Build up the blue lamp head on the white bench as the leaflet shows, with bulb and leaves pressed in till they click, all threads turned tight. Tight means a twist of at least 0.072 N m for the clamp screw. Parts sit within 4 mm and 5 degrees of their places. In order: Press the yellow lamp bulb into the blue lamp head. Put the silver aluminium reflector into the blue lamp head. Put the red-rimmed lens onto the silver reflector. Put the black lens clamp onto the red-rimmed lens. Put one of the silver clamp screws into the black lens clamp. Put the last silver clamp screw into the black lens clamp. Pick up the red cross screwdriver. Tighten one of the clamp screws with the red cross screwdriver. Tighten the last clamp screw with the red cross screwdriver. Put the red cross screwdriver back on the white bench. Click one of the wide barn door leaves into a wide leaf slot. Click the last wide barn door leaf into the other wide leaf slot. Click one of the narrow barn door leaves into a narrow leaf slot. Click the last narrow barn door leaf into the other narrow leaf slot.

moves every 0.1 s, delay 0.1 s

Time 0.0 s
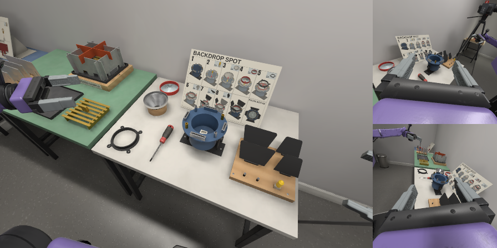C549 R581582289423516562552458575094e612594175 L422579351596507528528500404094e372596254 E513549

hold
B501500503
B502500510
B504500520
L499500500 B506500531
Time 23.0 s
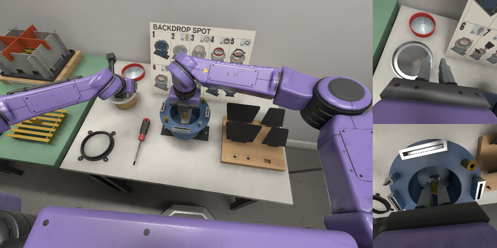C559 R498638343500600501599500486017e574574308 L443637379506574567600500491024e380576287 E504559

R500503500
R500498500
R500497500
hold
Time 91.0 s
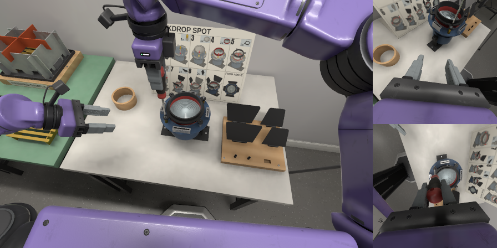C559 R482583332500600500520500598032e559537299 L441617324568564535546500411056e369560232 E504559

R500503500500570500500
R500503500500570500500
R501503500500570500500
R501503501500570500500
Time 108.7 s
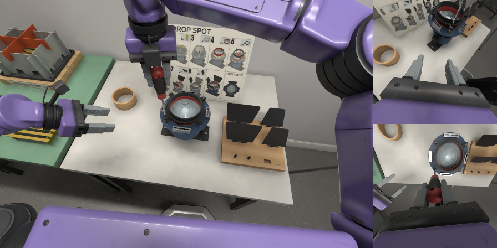C559 R482584332500600500600500499032e560540300 L441617324568564535546500411056e369560232 E504559

R500503500500570500500
R500503500500570500500e501510505
R501503500500570500500
R501503500500571500500
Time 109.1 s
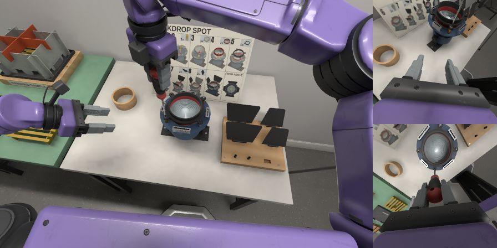C559 R482584332500600500570500429032e560541301 L441617324568564535546500411056e369560232 E504559

R501503500500571500500
R500503500500570500500
R500503500500570500500
R500503500499570500500
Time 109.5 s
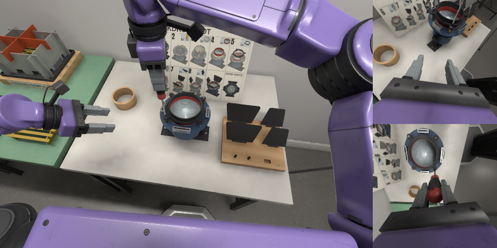C559 R483584332500600500499500400032e560544303 L441617324568564535546500411056e369560232 E504559

R500502500500567501500
R500499500500548501500
R500496500500524500500
R500495501500489500500
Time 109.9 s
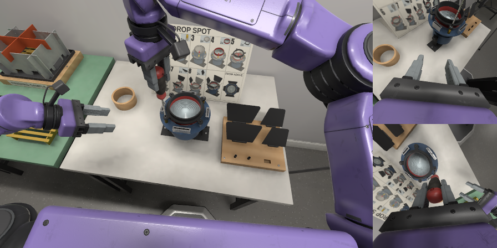C559 R482584331500600500437500422032e560546303 L441617324568564535546500411056e369560232 E504559

R500495501500460500500
R501498500500441500500
R501499500500434500500
R501500500500432500500
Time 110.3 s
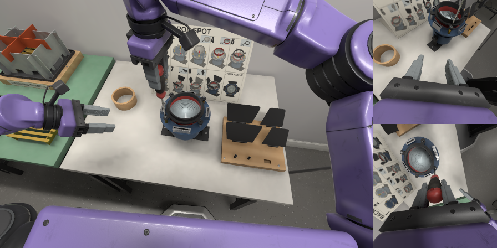C559 R483583332500600500474500403032e560545303 L441617324568564535546500411056e369560232 E504559

R500500500500431500500
R500500500500431500500
R500499500500431500500
R500499500500432500500
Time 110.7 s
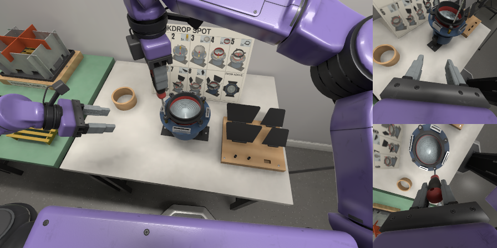C559 R483583332500600500550500413032e560542301 L441617324568564535546500411056e369560231 E504559

R500500500500432500500
R499499500500431500500
R499500500500431500500
R500500500500431500500
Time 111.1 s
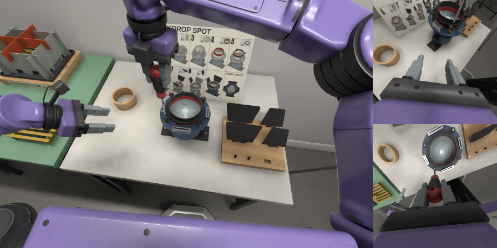C559 R482583332500600500596500474032e559540301 L441617324568564535546500411056e369560231 E504559

R500500500500431501500
R500499500500431501500
R500499500500431501500
R500499499500431500500
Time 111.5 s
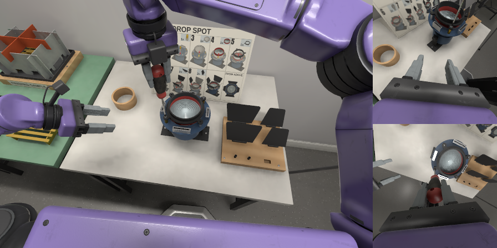C559 R482583332500600500587500550032e559539300 L441617324568564535546500411056e369560231 E504559

R500500499500431500500
R500500499500431500500
R500500500500431500500
R501500500500431500500
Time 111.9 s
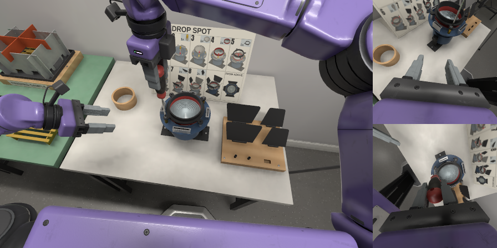C559 R482583331500600500526500597032e559538299 L441617324568564535546500411056e369560232 E504559

R501500500500432500500
R500500499500432500500
R500500499500435500500
R500503499500453500500
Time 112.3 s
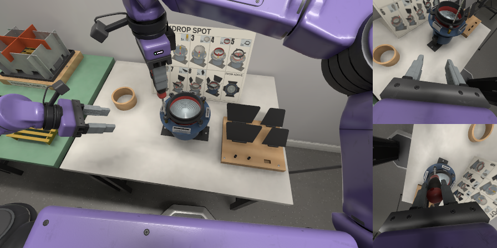C559 R482583331500600500451500587032e559537299 L441617324568564535546500411056e369560231 E504559

R501506500500474500500
R501506500
R501504500500497500500
hold
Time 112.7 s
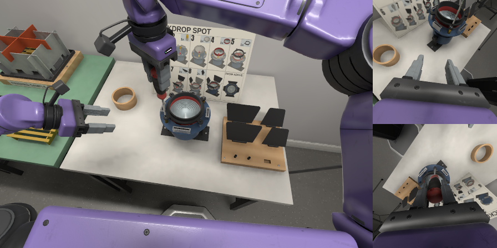C559 R482584332500600500426500567032e559537299 L441617324568564535546500411056e369560232 E504559

hold
hold
R500503501500522500500
R500503501500544500500
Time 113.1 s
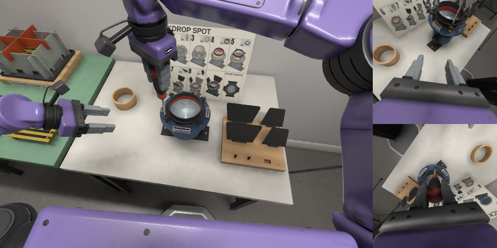C559 R482584331500600500426500567032e560537299 L441617324568564535546500411056e369560232 E504559

R500503501500562500500
R500503501500568500500
R500503501500570500500
R500503501500570500500
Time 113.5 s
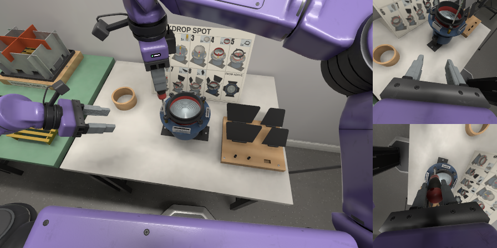C559 R482584332500600500481500598032e559537299 L441617324568564535546500411056e369560232 E504559

R500503501500570500500
R500503501500570500500
R500503501500570500500
R500503501500570500500
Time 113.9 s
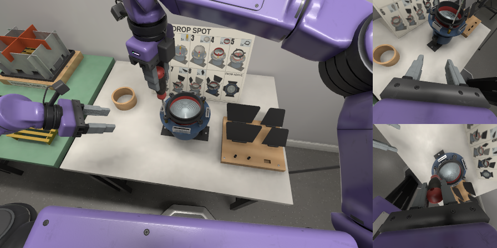C559 R482584332500600500556500583032e559538300 L441617324568564535546500411056e369560232 E504559

R500503501500570500500
R501503500500570500500
R501503500500570500500
R501503500500570500500
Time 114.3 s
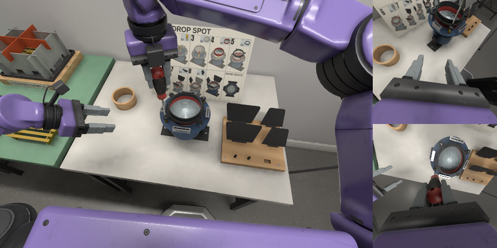C559 R482584332500600500598500519032e559539300 L441617324568564535546500411056e369560232 E504559

R500503501499570500500
R500503501499570500500
R500503500499570500500
R500503500500570500500e501510505
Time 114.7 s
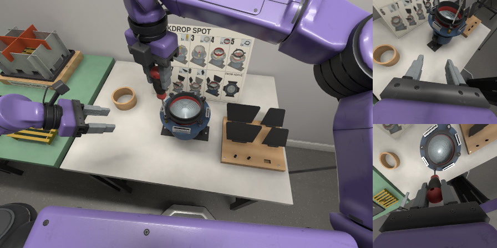C559 R482584332500600500583500444032e560541301 L441617324568564535546500411056e369560232 E504559

R500503500500570500500
R501503500500571500500
R501503500500571500500
R501503500500570500500
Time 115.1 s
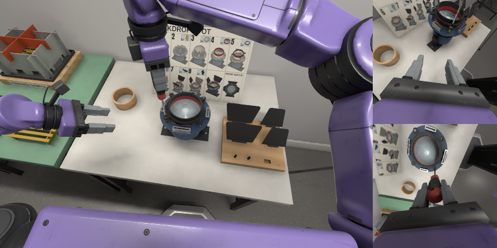C559 R483584332500600500519500402032e560543302 L441617324568564535546500411056e369560232 E504559

R500503500500570500500
R500502500500566500500
R500499500500548500500
R500496500500524500500
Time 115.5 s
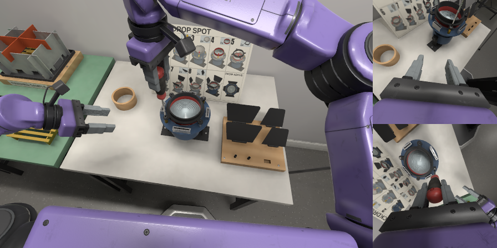C559 R483584332500600500446500416032e560546303 L441617324568564535546500411056e369560232 E504559

R501495500500489500500
R501495500500460500500
R500498500500441500500
R500499500500434500500
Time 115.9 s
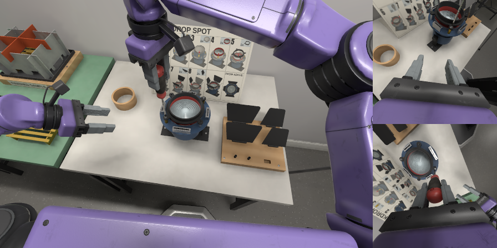C559 R483583331500600500457500410032e560545303 L441617324568564535546500411056e369560232 E504559

R500500501500432500500
R500500501500432500500
R500500500500432500500
R500499500500431500500
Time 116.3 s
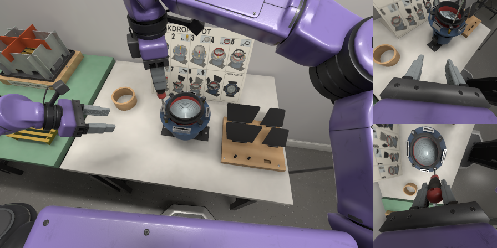C559 R483583332500600500532500405032e560543302 L441617324568564535546500411056e369560231 E504559

R500499500500431500500
R500499500500431500500
R500499500500431501500
R500500500500431501500
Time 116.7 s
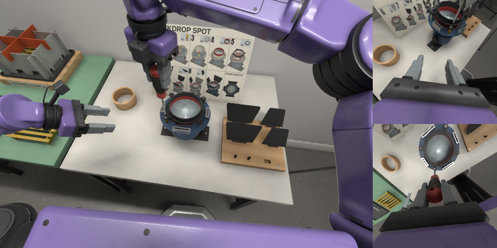C559 R482583332500600500589500455032e559541301 L441617324568564535546500411056e369560232 E504559

R500500500500431500500
R500500500500431500500
R499499500500431500500
R500499500500432500500
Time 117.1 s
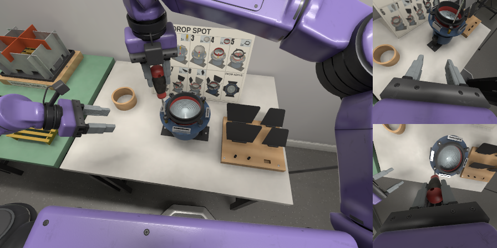C559 R482583332500600500595500532032e559539300 L441617324568564535546500411056e369560232 E504559

R500500499500432500500
R500500499500431500500
R500500499500431501500
R500500499500431501500
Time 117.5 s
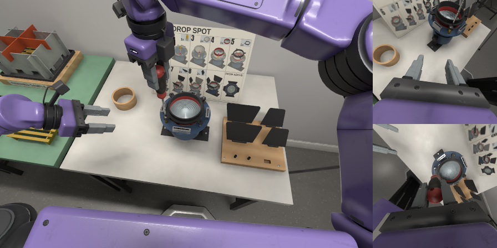C559 R482583332500600500545500589032e559538299 L441617324568564535546500411056e369560232 E504559

R500500500500431500500
R501500500500431500500
R500500499500431500500
R500500499500435500500
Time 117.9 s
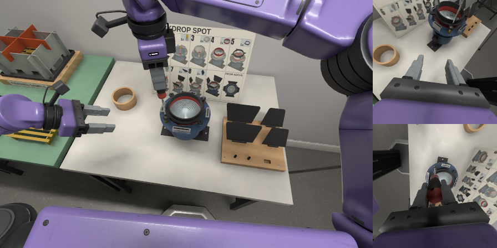C559 R482583332500600500468500595032e559537299 L441617324568564535546500411056e369560232 E504559

R500503499500453500500
R501506500500474500500
hold
hold
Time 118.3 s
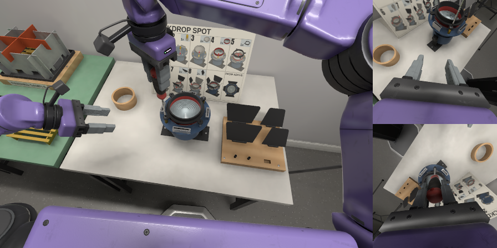C559 R482584331500600500426500567032e559537299 L441617324568564535546500411056e369560232 E504559

R500503500
hold
hold
R500503500500520500500
R500503501500540500500
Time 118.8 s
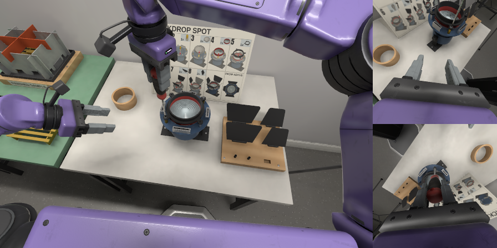C559 R482584332500600500426500567032e559537299 L441617324568564535546500411056e369560232 E504559

R500503501500556500500
R500503501499562500500
R500503501500563500500
R500503501500564500500
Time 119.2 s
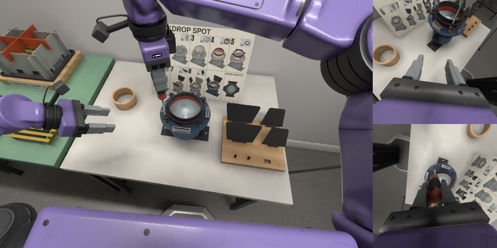C559 R482584332500600500476500597032e559537299 L441617324568564535546500411056e369560232 E504559

R500503500500564500500
R500503500500564500500
R500503501500563500500
R500503501499563500500
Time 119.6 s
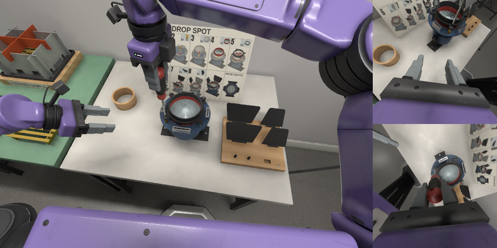C559 R482584332500600500545500589032e559538300 L441617324568564535546500411056e369560232 E504559

R500503501499563500500
R500503500500563500500
R501503500500556500500
R501503500500548500500
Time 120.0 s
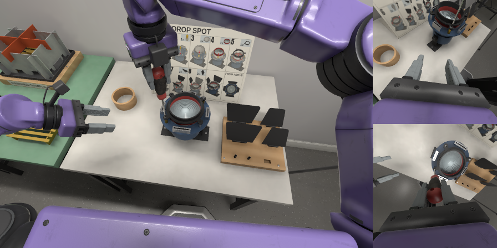C559 R482584332500600500592500539032e559539300 L441617324568564535546500411056e369560232 E504559

R500503500499542500500
R500503500499540500500
R500503500499539500500
R500503500500539500500
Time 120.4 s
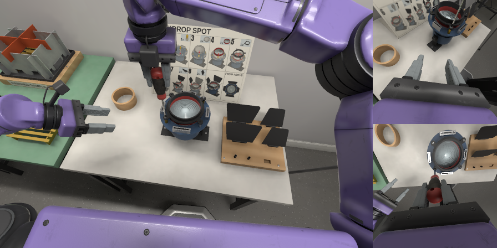C559 R482584332500600500600500491032e560540300 L441617324568564535546500411056e369560232 E504559

R500503500500538500500
R500503500500538500500
R500503500500538500500
R500503500499539500500
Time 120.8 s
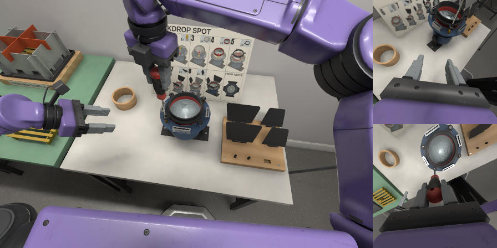C559 R482584332500600500587500451032e560541301 L441617324568564535546500411056e369560232 E504559

R501503500499539500500e501509504
R501503500499538500500
R500503500500531500500
R500503500500524500500
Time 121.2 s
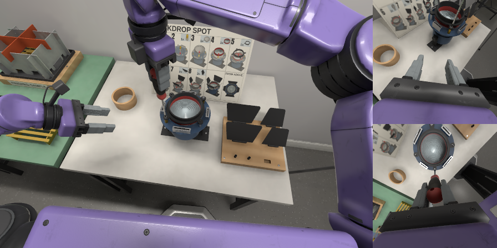C559 R483584332500600500560500420032e560542302 L441617324568564535546500411056e369560232 E504559

R500503500500518500500
R500503500500515500500
R500500501500499500500
hold
